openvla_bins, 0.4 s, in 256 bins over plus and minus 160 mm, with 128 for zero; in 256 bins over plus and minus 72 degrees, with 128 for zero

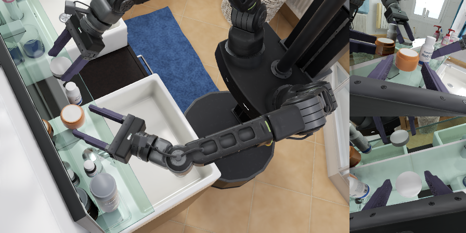R -316 -143 901, -69 58 43, -50 -82 30, 78. L -227 13 838, -91 -36 19, 41 -82 41, 67. Camera 2039, 12 -40 -91

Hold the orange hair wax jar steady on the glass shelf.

128 128 128 128 128 128 181 118 125 131 128 128 128 154
